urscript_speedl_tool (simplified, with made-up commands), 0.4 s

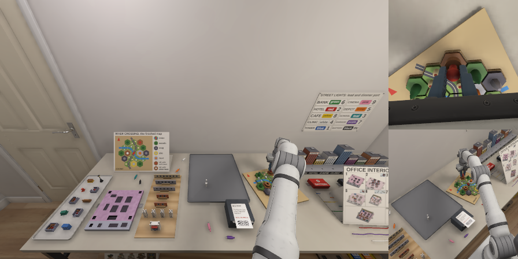R 557 706 664, 0 100 0, 96 0 -30, 20. Base. Camera 770, 0 50 87, 100 0 0

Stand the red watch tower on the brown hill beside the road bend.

speedl(in_tool([0.000, 0.000, 0.000, 0.00, 0.00, 0.00]), a=5)
rq_move(173)
set_base([0.000, 0.000, 0.000])
